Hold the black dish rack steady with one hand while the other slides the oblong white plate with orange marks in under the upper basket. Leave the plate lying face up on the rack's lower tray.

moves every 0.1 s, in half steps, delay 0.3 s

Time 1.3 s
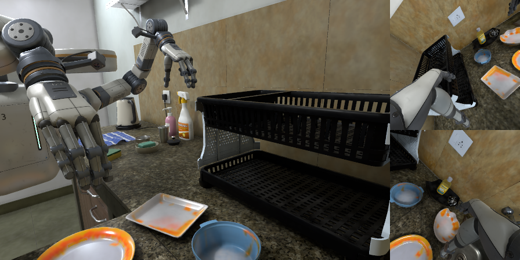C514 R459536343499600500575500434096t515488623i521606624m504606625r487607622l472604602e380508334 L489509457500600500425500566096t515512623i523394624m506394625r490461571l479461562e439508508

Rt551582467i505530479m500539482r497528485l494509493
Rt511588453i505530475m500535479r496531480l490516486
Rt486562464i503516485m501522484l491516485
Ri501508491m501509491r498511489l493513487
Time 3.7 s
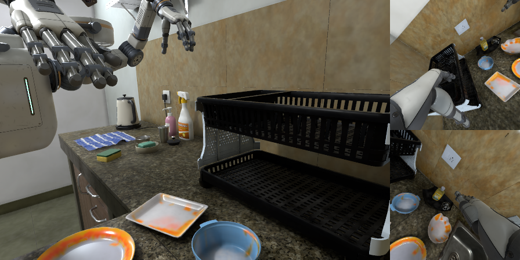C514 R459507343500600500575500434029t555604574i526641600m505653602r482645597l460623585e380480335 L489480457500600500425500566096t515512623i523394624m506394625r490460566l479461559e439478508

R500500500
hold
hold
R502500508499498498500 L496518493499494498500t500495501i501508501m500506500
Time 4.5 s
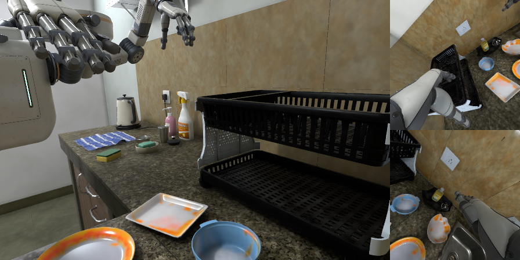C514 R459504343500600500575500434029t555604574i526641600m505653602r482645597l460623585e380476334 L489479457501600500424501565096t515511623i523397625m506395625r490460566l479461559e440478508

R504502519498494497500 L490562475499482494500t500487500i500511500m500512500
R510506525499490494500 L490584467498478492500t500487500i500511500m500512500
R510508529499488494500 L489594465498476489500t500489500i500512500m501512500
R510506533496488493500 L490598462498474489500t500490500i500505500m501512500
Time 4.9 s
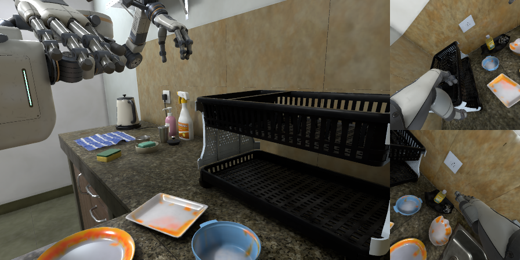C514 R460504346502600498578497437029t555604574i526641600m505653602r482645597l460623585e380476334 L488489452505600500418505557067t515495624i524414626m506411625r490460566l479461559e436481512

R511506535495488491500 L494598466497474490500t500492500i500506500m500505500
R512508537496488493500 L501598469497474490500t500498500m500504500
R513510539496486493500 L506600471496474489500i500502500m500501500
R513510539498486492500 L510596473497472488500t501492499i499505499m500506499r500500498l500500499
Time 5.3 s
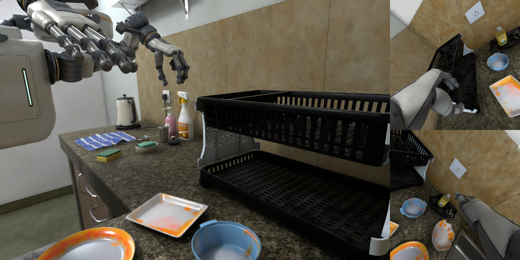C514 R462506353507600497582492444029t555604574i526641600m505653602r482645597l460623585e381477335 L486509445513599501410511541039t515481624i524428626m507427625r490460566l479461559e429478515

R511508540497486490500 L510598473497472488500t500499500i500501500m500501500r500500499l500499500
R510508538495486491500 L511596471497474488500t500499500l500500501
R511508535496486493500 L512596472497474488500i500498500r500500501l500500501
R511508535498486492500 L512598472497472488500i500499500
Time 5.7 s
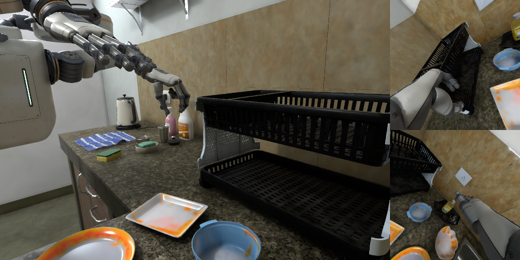C514 R465508361513599495587486453029t555604574i526641600m505653602r482645597l460623585e382479336 L487531438520598502405519523031t515477624i524431626m507431625r490460566l479461559e439482510

R512506532496488493500 L520596479497472488500
R510506529497490495500 L531592489497472488500
R509506527497490495500 L548580507497472488500
R507506528499490494500 L564562523498476489500
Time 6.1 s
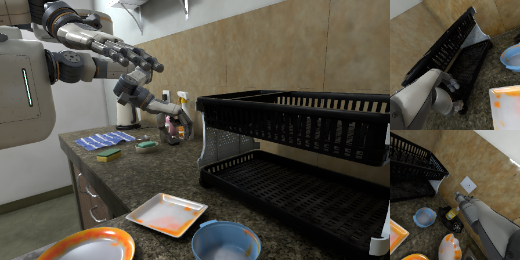C514 R468509369520598494590479463029t555604574i526641600m505653602r482645597l460623585e384480337 L490552432528596505404528503030t515476624i523431625m506431625r490460566l479461560e453500498

R508506526499492494500 L568548530498478489500
R507506524497492495500 L564540530498480492500
R507504519498492497500 L554532526499484494500
R506504518498492497500 L546528524499486494500
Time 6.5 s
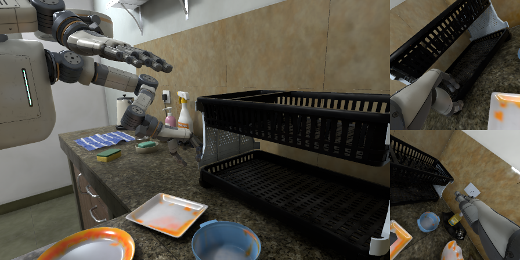C514 R470511375525597493592474470029t555604574i526641600m505653602r482645597l460623585e386481338 L500570434535593510408536484030t515476624i524431625m506431625r490460566l479461560e455513490

R505504516498494497500 L538524517499490494500
R504504514498496497500 L529518514500492496500
R503502510e504510502 L518512508499494498500
R502500503500498500500 L506504503499498498500
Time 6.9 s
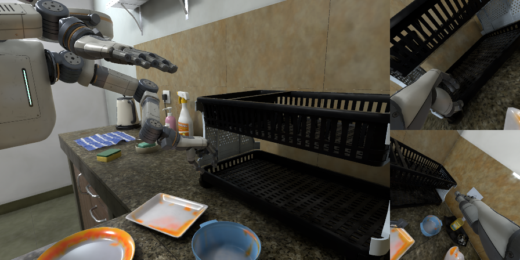C514 R472512380528596493593471476029t555604574i526641600m505653602r482645597l460623585e387482339 L513578440538591514413540471030t515476624i524431625m506431625r490460566l479461560e455518487

hold
hold
L508512502
R500500500 L515524505
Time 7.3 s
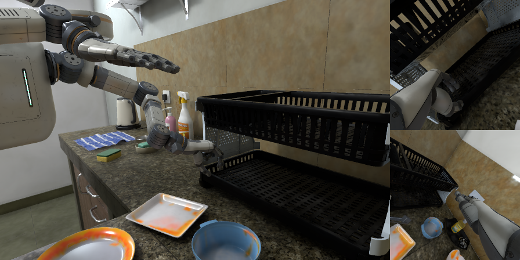C514 R472512382530595493593469479029t555604574i526641600m505653602r482645597l460623585e388484340 L517580442539591515415542467030t515476624i524431625m506431625r490460566l479461560e455520485

L512532505500498500500
L505536501e501512486
L500532500
L500522500
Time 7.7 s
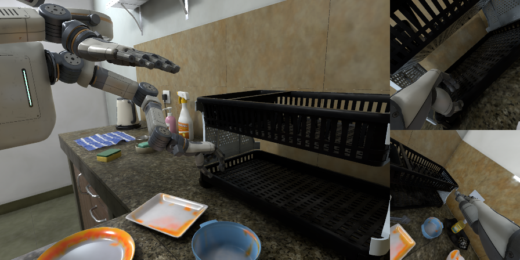C514 R472512382530595493593469479029t555604574i526641600m505653602r482645597l460623585e388484340 L518583443540591515415542468030t515476624i524431625m506431625r490460566l479461560e455521484

L500512500
L500504500
hold
Ri500500499
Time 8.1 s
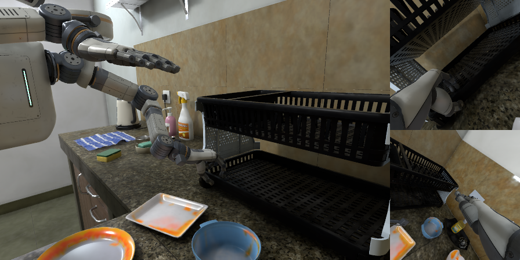C514 R472512382530595493593469479029t555604574i526642600m505653602r482645597l460623585e388484340 L519589443540591515416543467030t515476624i524431625m506431625r490460566l479461560e455523482

Lt500495500i500505500m500505500
L499500498
Ri500501499 Lt500495500i500506500m500505500
Ri501504494 L498500497t500496500i500506500m500505500
Ri501504495 Lt500496500i500506500m500505500
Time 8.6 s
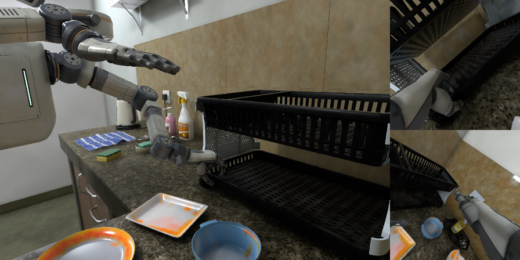C514 R472512382530595493593469479028t555604574i526639602m505653602r482645597l460623585e388484340 L519590443540591515416542467026t515474624i524433626m506433625r490460566l479461560e455524482

L498500497t500496500i500501500m500505500
Lt499500500m500505500
L498500497m500505500
L497500495t501491498i499509498m500504498r500500499
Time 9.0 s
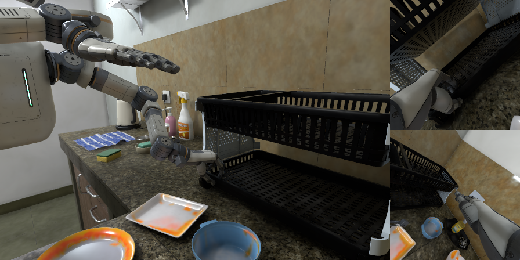C514 R472512382530595493593469479028t555604574i526641601m505653602r482645597l460623585e388484340 L519590443540590515416543467016t516469625i524437626m506440625r490460566l479461560e455524481

L493498488501498502500t503474490i498517494m499512493r500500497l500500498
L488496479501496502500t505461480i496524490m498519488l501500497
L485496474500494500500t505459477i495526488m498521487r500500497
L484496472500494500500i496527488m498522487r500500497l501499497
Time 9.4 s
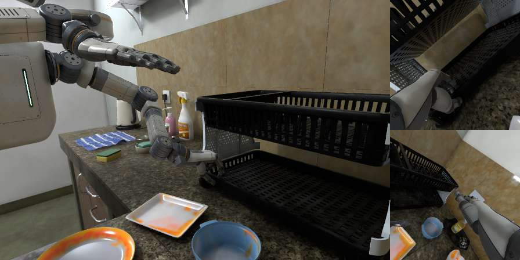C514 R472512382530595493593469479028t555604574i526640601m505653602r482645597l460623585e388484340 L519590442539591516416543467013t515467624i524437626m507442626r490460566l479461560e455524481

L486496476r500500497
L491498480499498498500r500500497l500500498
L493500488t505462478r500500497l500500498
L496498493
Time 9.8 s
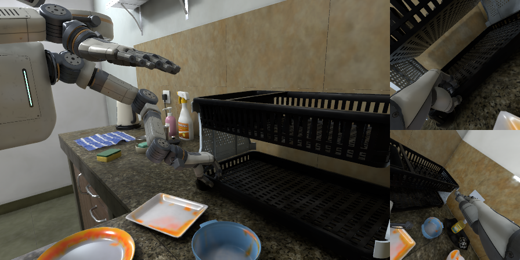C514 R473512382530595493593469479028t555604574i526640601m505653602r482645597l460623585e388484340 L516590438537591518417541463009t516464623i524438626m506442625r490460562l479460556e455526478

Lr500499497l500499498
hold
Lt504470486i499521492m500517491
R502502508501496497500 L500498500502500499500t501489496i500507498m500506497r500500501
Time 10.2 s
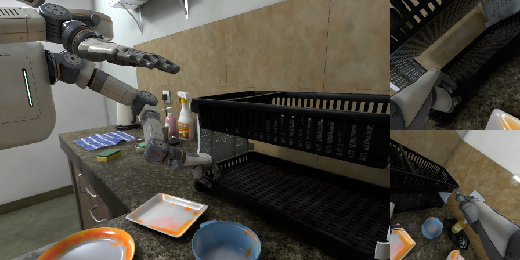C514 R472512382530595493593469479028t555604574i526640601m505653602r482645597l460623585e388484340 L515590436538591518417542462009t515463623i521438626m505442625r491460559l479460553e455528476

R504506519501494497500 Lt500501500i499499500m501499500l500501501
R507510528501490497500 L501496502t500503500i499497500m503496500r500501501
R509510532501488497500 Lt500504500i499495500m501495500
R511512535501486495500 L501496502t500510500i501491499m501489499r500500503l500500503
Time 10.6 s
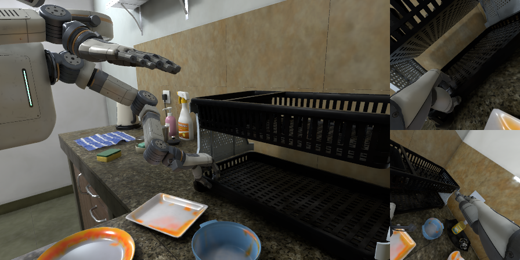C514 R473512383531595494593468480028t555604574i526640601m505653602r482645597l460623585e388484340 L515590436538591518417542462010t514465624i522437626m502442625r491459558l479459552e455528476

R514514540501484495500 L500494500t501510500i502495499m502491500r500500504
R515516547501484495500 L500484500t501506500r500501504
R516518548500482493500 L497472499i501501500r499500502l500500502
R516518551500480493500 L484464496500506500500r499500502
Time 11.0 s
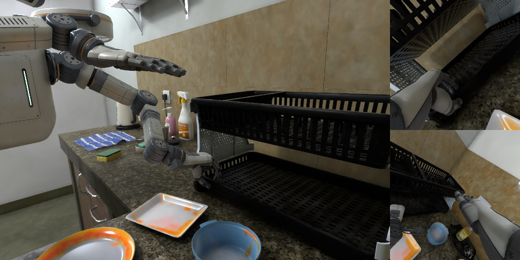C514 R475515390534594497593466489028t555604574i526640601m505653602r482645597l460623585e390486342 L515589436538591518418542462026t515472624i522430626m505434625r491460560l478460555e455527476

R516516551501480495500e516508521 L463462489500510500500t500499501r500500502l500500502
R517516553501480495500e515494522 L439474482501518502500r500500502
R517520553502480492500 L417490476499524503500r500500502l501500502
R517518550502482492500i500503496 L406500473499526503500
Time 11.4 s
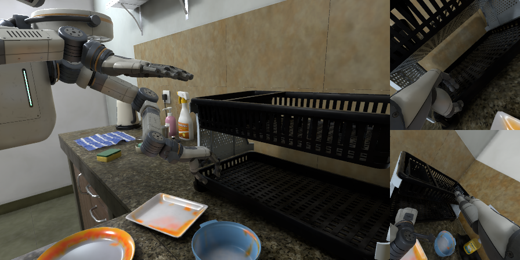C514 R479518401538592503592462502028t555604574i526640601m505653602r482645597l460623585e393489346 L512583435539591517417542465031t515476624i523430625m506430625r490460563l478460557e455525478

R517516550500482493500 L408498472500526500500e494502513
R516518551501480495500 L409500474500528500500e494502510
R516516551501480495500 L415504477499530503500
R515516547500482493500e512528525 L432514486499532503500
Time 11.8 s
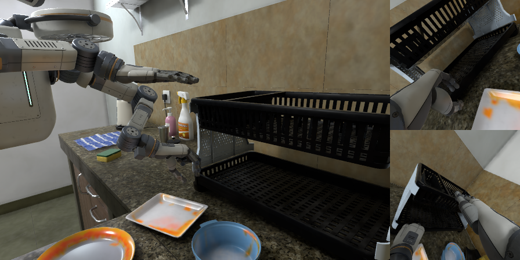C514 R483522413542590510589457515028t555604574i526640601m505653602r482645597l460623585e397490350 L495580429540591510411541480031t515476625i523430625m506430625r490460566l479460559e454523483

R514516545500484493500 L448522493501534502500l500501500
R515514542501484495500 L456526495499534503500
R513514539501486495500 L457526497499534503500
R511514535501486495500 L457526497499534503500r500499500
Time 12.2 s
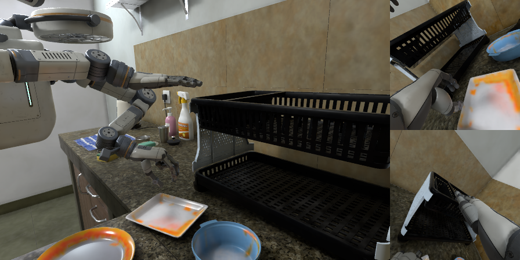C514 R486526424544588516584453527028t555604574i526641601m505653602r482645597l460623585e400494356 L478582425541591501409541501031t515476625i523430625m506430625r490460566l479460559e452524486

R512510532502488496500 L460524498499532503500
R512510528502490496500 L464520498499528503500
R509510527501490497500 L467520498501526502500
R507508524501490497500 L471518498500524500500
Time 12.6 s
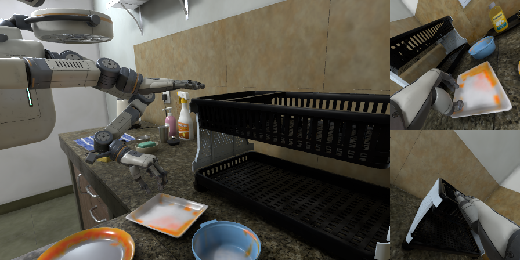C514 R489529433545586522579450536028t555604574i526641601m505653602r482645597l460623585e402497362 L468588424538592490411539525031t515476625i523430625m506430625r490460566l479461559e450522490

R507506519500492496500e506514518 L476514498498520501500
R506506518501494497500e505510516 L480512498498516501500
R505504513502496499500e502502511 L486510499501512502500
R502502508 L493504500
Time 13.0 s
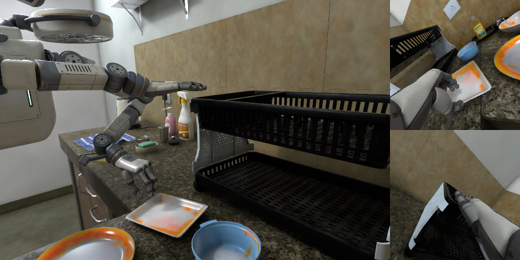C514 R491531439545585526575448541028t555604574i526641601m505653602r482645597l460623585e404497367 L461592423535592484417538541031t515476625i523430625m506430625r490460566l479461559e449521493

R501502502499498498500 L497500499500502500500
hold
R502498499500500500500
hold
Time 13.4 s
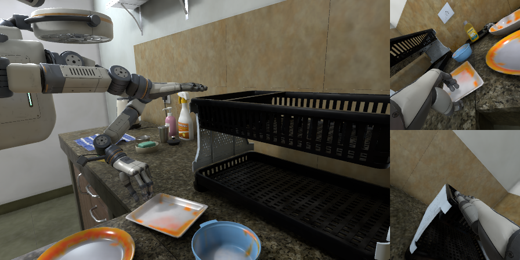C514 R492532441545585528573447543028t555604574i526641601m505653602r482645597l460623585e404499369 L459593423533593481420538547031t515476625i523430625m506430625r490460566l479461559e448521494

hold
L501502502t500495500i501505500m500505500
L501506502
L503508501500498500500i500505500m500505500
L503510501t500493498i499503499m500503499
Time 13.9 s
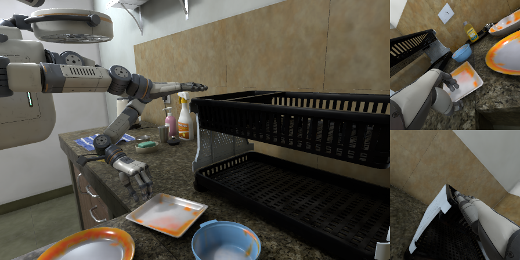C514 R492531441545585528573447544028t555604574i526641601m505653602r482645597l460623585e404498369 L458593422533593481420538547031t515476625i523430625m506430625r490460566l479461559e448521494

L503512501t500499500i500501500m500501500
L503512501
L502510499
L500510500
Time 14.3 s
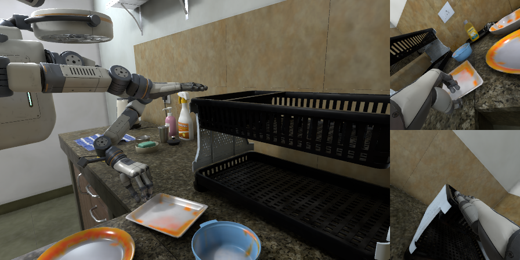C514 R492531441545585528573447543028t555604574i526641601m505653602r482645597l460623585e404499369 L459595423533593481420538547019t515470624i524436625m506436625r490460566l479461559e448521494

L500510500
L500512500
L500512500
L500512500
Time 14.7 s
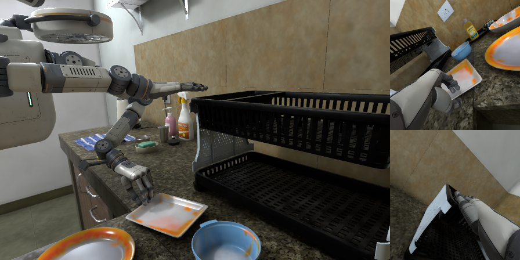C514 R492531441545585528573447543028t555604574i526641600m505653602r482645597l460623585e404499369 L459597423533593481420538547019t515470625i524436625m506436625r490460566l479461559e448523493

L500510500
L500512500
L500500500t500501500
L503498501
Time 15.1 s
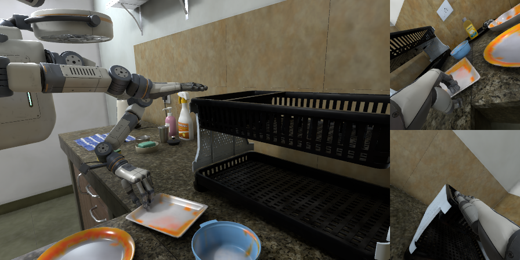C514 R492531441545585528573447543028t555604574i526641600m505653602r482645597l460623585e404499369 L459600423533592481420538547019t515470625i524436625m506436625r490460566l479461559e447524492

Lt500502500
Lt500501500
hold
hold
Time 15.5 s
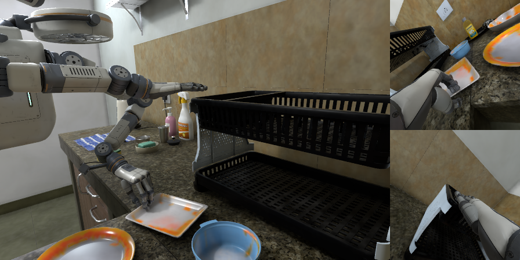C514 R492531441545585528573447543028t555604574i526641600m505653602r482645597l460623585e404499369 L459600423533593481420538547019t515469624i524436625m506436625r490460566l479461559e447524493

R500506500 Lt500496500i500505500m500505500
R497512502e497518499 L502502499
R497514502e498522501 Lt500496500i500506500m500505500
R496514500e497522499 L502504499t500496500i499500500m500499500
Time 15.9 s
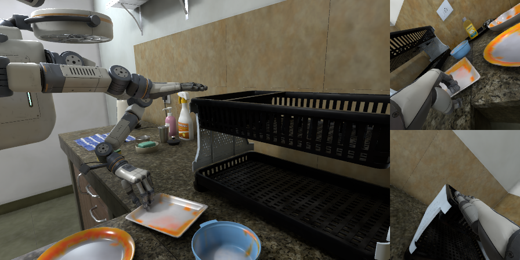C514 R492531441545585528573447543028t555604574i526641600m505653602r482645597l460623585e404499369 L459600423533593481420538547019t515470624i524436625m506436625r490460566l479461559e447524493

R497514499e497518499 L500504500501500502500t500496500i500499500
R498514501e499514503 L500504500t500496500
R500514500e499512503 L502504499t500496500
R500514500 L503506498t500496500
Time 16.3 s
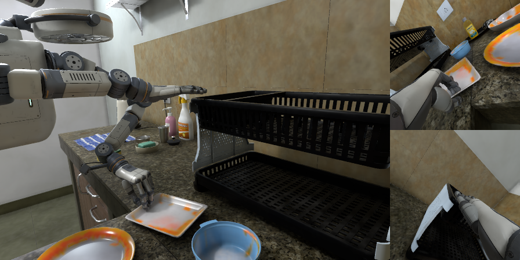C514 R491534441545585528573447543028t555604574i526641600m505653602r482645597l460623585e404502369 L460600423533592481420538547010t515466624i524440626m506440625r490460566l479461559e447524492

R502512499 Lt500496500
R500510500 Li500501500
Lt500494498i499504499m500504499r500500499
R502504499498500501500i501501498 Ll500499499
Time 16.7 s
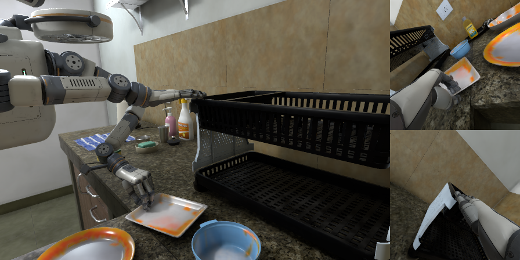C514 R491537442546585528573447544029t555604574i526641600m505653602r482645597l460623585e404505369 L460601422533593481420538547007t515461624i524440626m506438625r490460566l479461559e447525492

Ri501501498 Lt500492497i499506498m500505498r500500498l500499498
Ri501501497 Lt501492497r500500498
Ri501501497 Lt501491496i499506498m500505498r500500498l501500498
R500504500i501501497 L498500501498500497500t501489496m500506498
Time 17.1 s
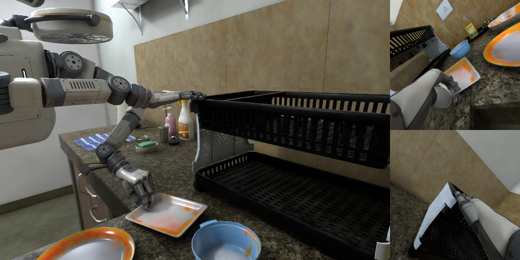C514 R491538442546584528572446543029t555604574i526643598m505653602r482645597l460623585e403506370 L460601422533593481420538547004t515458624i524440625m506439625r490460565l479461559e447525492

R500506500i501501497 L498496501494500494500t501488496i499507499r500499498
Ri501501497 L498490501491500489500t501487495i499507498l500500499
Ri501501496 L499488503491498484500t501486495m499506498
R500506500i501501496 L498484504490498478500t501485494i499508497m499506497
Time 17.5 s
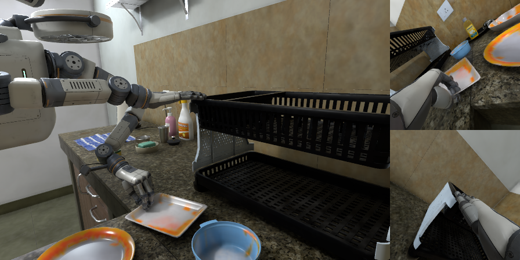C514 R491538441546584528572446544030t555604574i527644597m505653602r482645597l460623585e403506370 L460600422535592480421540546002t515458624i524442625m506441625r490460563l479461557e447525492

Ri500501496 L497480502485500474500t502484493m499507497r500500499
Ri500500501 L497478502484500472500t502484493i498509497l500499499
Ri499498503 L497478502484500472500
Ri499498504r501498503 L498470501484498472500t502484493i498511496m500509496
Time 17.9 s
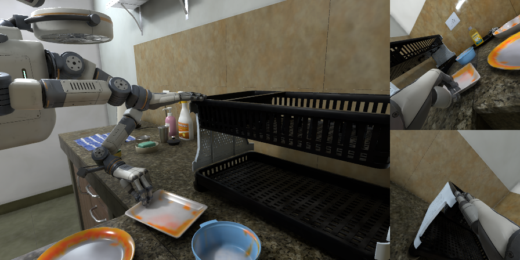C514 R491539441546585528572447544030t555604574i527644594m505653602r482646596l460623585e403507370 L460597422547584473427554542000t515457623i524442625m506441625r490459562l479460556e445527492

Ri500499501 L497456499484494472500t502483493r500500499
Ri500501500 L497434495487488477500t503483492i498512495m500510495
Ri500499502 L499416491493484483500t503482492i497513495m499511494l500500499e505496497
Rr500499502 L501406490496482489500
